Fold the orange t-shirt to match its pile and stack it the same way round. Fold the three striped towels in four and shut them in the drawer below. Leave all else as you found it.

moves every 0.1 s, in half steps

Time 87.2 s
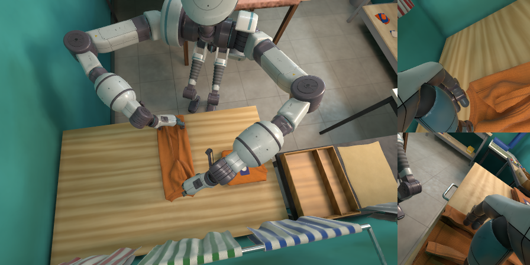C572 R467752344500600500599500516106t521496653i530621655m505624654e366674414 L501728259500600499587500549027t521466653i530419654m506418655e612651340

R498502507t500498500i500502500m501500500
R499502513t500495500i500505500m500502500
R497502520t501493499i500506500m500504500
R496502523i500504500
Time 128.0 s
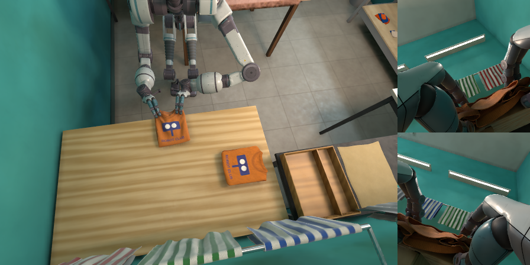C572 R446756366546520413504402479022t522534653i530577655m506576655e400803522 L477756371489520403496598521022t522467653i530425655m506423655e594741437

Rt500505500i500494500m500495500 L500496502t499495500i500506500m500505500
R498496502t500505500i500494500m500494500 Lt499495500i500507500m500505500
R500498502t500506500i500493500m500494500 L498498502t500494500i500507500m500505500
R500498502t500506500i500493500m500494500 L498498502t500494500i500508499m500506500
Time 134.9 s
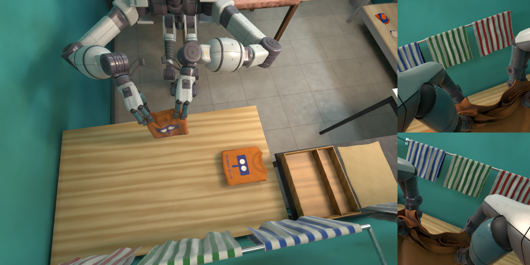C572 R453682327536587467517460410004t521541654i530565655m505565655e343700424 L484681332478587456483541590003t522459654i531435655m506434655e594681420

hold
hold
hold
hold
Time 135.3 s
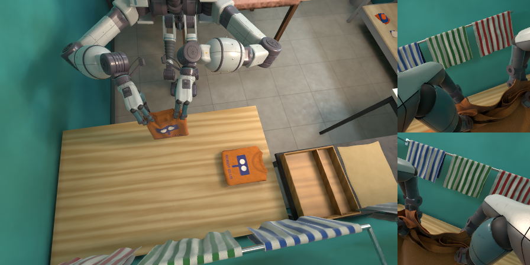C572 R453681327536587467517459410004t521541654i530565655m505565655e343700424 L484681332478587456483541590003t522459654i531435655m506434655e594681420

E503499
E519496
E547491
E583485
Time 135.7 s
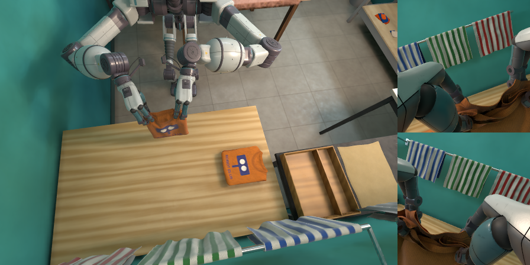C572 R453681327536587467517459410004t521541654i530565655m505565655e343700424 L484681332478587456483541590003t522459654i531435655m506434655e594681420

E615478
E638474
E648471
E644472
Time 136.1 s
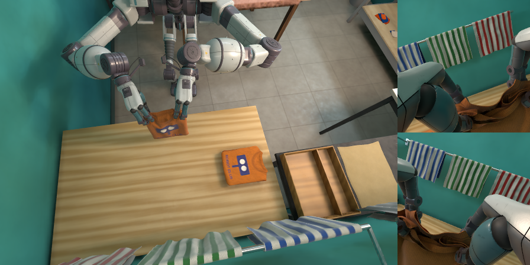C572 R453681327536587467517459410004t521541654i530565655m505565655e343700424 L484681332478587456483541590003t522459654i531435655m506434655e594681420

E626476
E595482
E558489
hold
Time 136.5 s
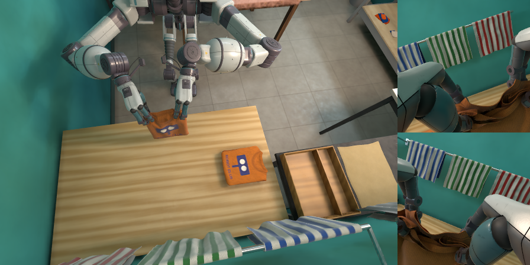C572 R453681327536587467517459410004t521541654i530565655m505565655e343700424 L484681332478587456483541590003t522459654i531435655m506434655e594681420

hold
hold
hold
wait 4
E486503
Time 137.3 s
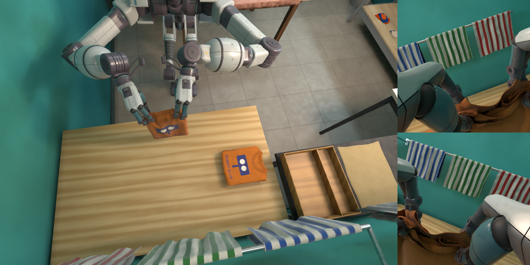C572 R453681327536587467517459410004t521541654i530565655m505565655e343700424 L484681332478587456483541590003t522459654i531435655m506434655e594681420

E459507
E424514
E393519
E375522
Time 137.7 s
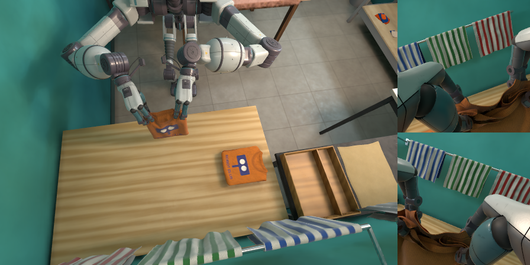C572 R453681327536587467517459410004t521541654i530565655m505565655e343700424 L484681332478587456483541590003t522459654i531435655m506434655e594681420

E375522
E394518
E428512
hold
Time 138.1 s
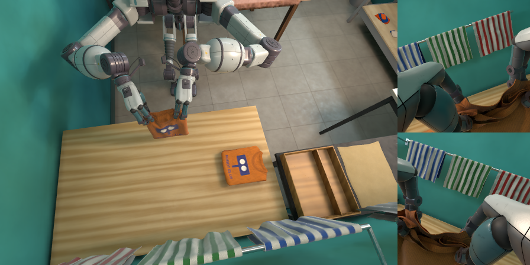C572 R453681327536587467517459410004t521541654i530565655m505565655e343700424 L484681332478587456483541590003t522459654i531435655m506434655e594681420

hold
hold
hold
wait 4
B500501499
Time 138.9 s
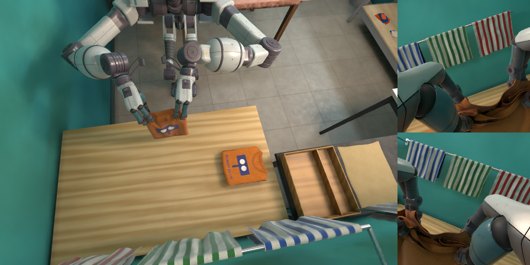C572 R453681327536587467517459410004t521541654i530565655m505565655e343700424 L484681332478587456483541590003t522459654i531435655m506434655e594681420

B500503499
R500500500 B500505498
B500507497
B500509495
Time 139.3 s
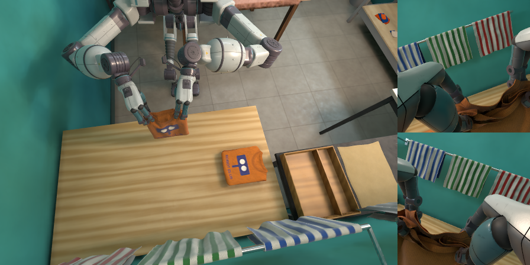C572 R453681327536587467517459410004t521541654i530565655m505565655e344700425 L484681332478587456484541590003t522459654i531435655m506434655e595681420

B500512495
B500514494
B500515493
B500517492
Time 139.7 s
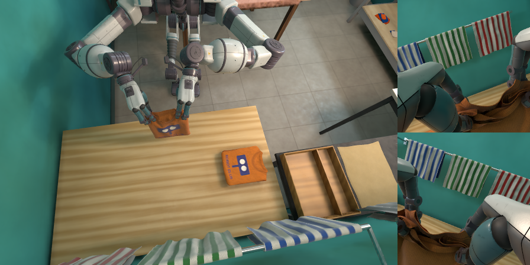C572 R455681328535587467515459410004t521541654i530565655m505565655e347700427 L486681332477587457485541590003t522459654i531435655m506434655e598681418

L500500500 B500519491
B499521490
B499523489
B500525489
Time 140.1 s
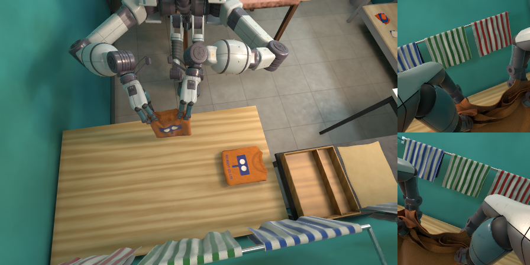C572 R457682329534587466513459410004t521541654i530565655m505565655e353700431 L488681332476587457487541590003t522459654i531435655m506434655e603681415

B500526488
B500528487
B500530486
B500531485
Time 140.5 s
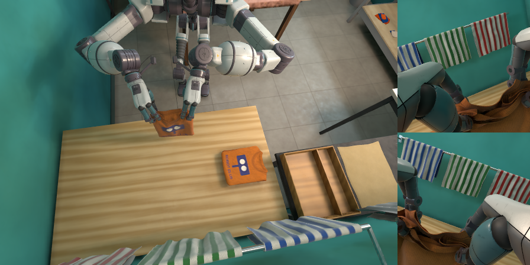C572 R461681329533587464509459409004t521541654i530565655m505565655e360700436 L492681332475587458491541591003t522459654i531435655m506434655e610681411

B500533485
B500534484
B500535484
B500536483
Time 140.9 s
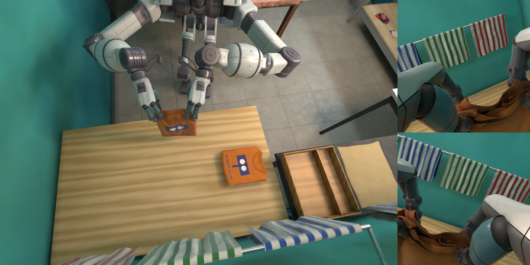C572 R465681330531587463505459409004t521541654i530565655m505565655e369700441 L496681332473587459495541591003t522459654i531435655m506434655e617681405

B500538483
B500539482
B500540481
B500541481
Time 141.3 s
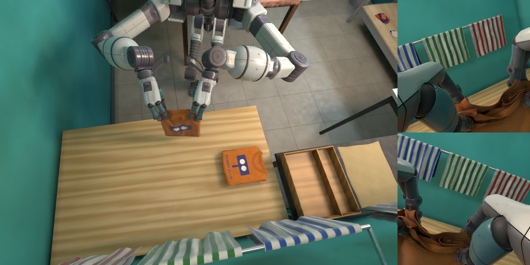C572 R470681331530587461501459409004t521541654i530565655m505565655e379700446 L501681331471587461499541591003t522459654i531435655m506434655e626681398

B500542481
B500542481
B500543480
B500543479
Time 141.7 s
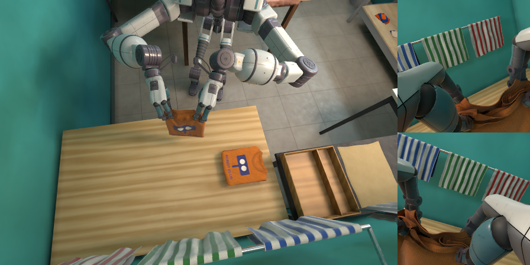C572 R475681332527587460496459409004t521541654i530565655m505565655e391700452 L507681330469587462504541591003t522459654i531435655m506434655e635681390

B500544479
B500544480
B500544480
B500544479
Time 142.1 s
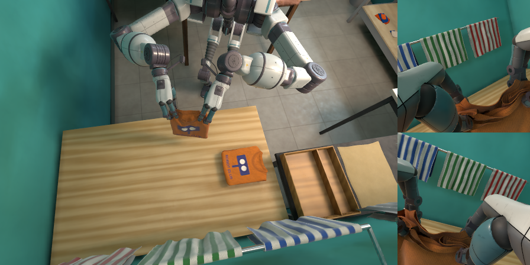C572 R481681332525587458491459409004t520541654i530565655m505565655e404700457 L512681329467587464509541591003t522459654i531435655m506434655e643681382

B500544479
B500545479
B500544480
B500544480
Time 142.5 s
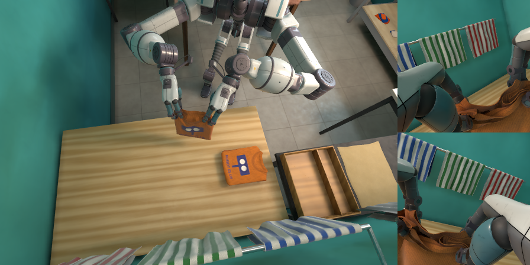C572 R486681333523587457485459410004t520541654i530565655m505565655e417700462 L517681327465587466515541590003t522459654i531435655m506434655e651681372

B500543480
B500543480
B500543480
B500542481
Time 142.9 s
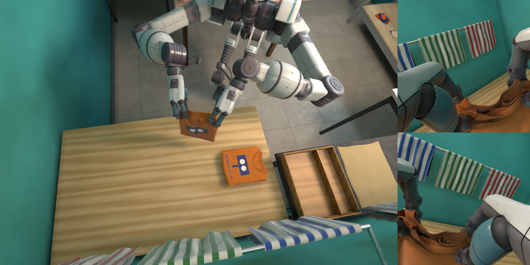C572 R492681332520587456480459411004t520541654i530565655m505565655e429700465 L522681325463587468520541589003t522459654i531435655m506434655e659681363

B500541481
B500540481
B500539481
B500538482
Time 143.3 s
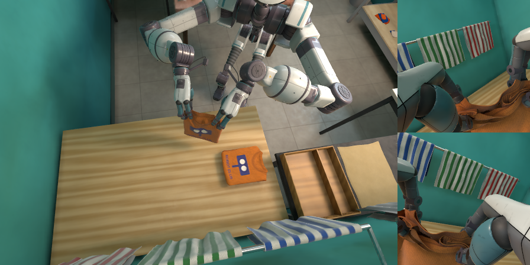C572 R497681332518587455476459412004t520541654i530565655m505565655e442700468 L527681323461587470524541588003t522459654i531435655m506434655e665681353

B500537483
B500536484
B500535484
B500534485
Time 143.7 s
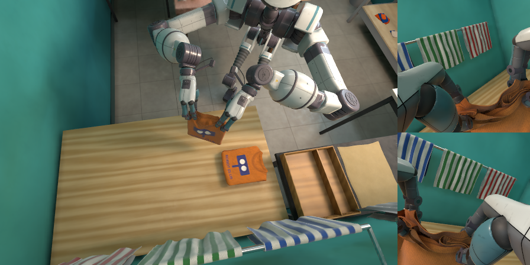C572 R502681331516587454472459413004t520541654i530565655m505566655e453700469 L531681321460587472528541587003t522459654i531435655m506434655e671681345

B500532485
B500530486
B500528486
B500527487
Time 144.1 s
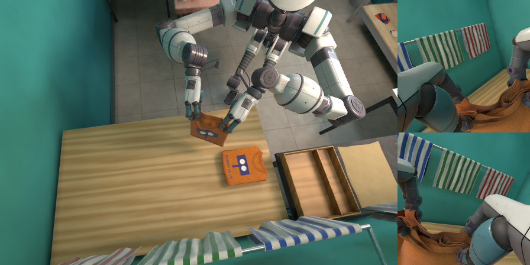C572 R506681330514587453468459414004t520541654i530565655m505566655e462700470 L535681319459587474532541586003t522459654i531435655m506434655e675681337

B500526488
B500524489
B499522490
B499520491
